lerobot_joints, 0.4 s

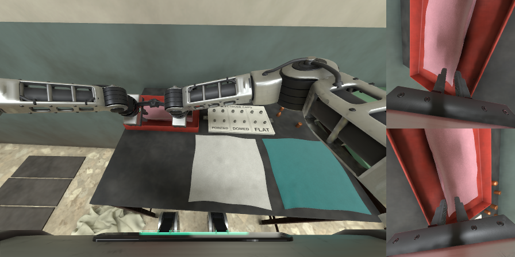R joints 83 4 -106 85 54 -73 5, 501 45 32, 50 -2 -87, 87 -4 50, 20. L joints 91 49 -116 108 51 -53 -16, 509 215 32, 50 -2 -87, -87 4 -50, 20. Torso joints 386. Base. Head 0 52. Camera 115 0 452, 61 0 -79, 0 -100 0
{"right_j1.pos": 83.4, "right_j2.pos": 3.6, "right_j3.pos": -106.2, "right_j4.pos": 85.0, "right_j5.pos": 53.6, "right_j6.pos": -73.0, "right_j7.pos": 5.3, "right_grip.pos": 18, "left_j1.pos": 91.2, "left_j2.pos": 49.2, "left_j3.pos": -116.4, "left_j4.pos": 107.8, "left_j5.pos": 50.8, "left_j6.pos": -52.9, "left_j7.pos": -16.3, "left_grip.pos": 18, "t1.pos": 385.8, "forward.pos": 0.0, "left.pos": 0.0, "turn_left.pos": 0.0, "pan.pos": -0.1, "tilt.pos": 52.1}

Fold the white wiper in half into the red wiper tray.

{"right_j1.pos": 86.6, "right_j2.pos": 5.6, "right_j3.pos": -102.8, "right_j4.pos": 89.9, "right_j5.pos": 58.8, "right_j6.pos": -77.2, "right_j7.pos": 4.2, "right_grip.pos": 27, "left_j1.pos": 97.3, "left_j2.pos": 50.5, "left_j3.pos": -116.7, "left_j4.pos": 111.8, "left_j5.pos": 59.0, "left_j6.pos": -56.8, "left_j7.pos": -19.2, "left_grip.pos": 27, "t1.pos": 385.2, "forward.pos": 0.0, "left.pos": 0.0, "turn_left.pos": 0.0, "pan.pos": -0.1, "tilt.pos": 52.0}
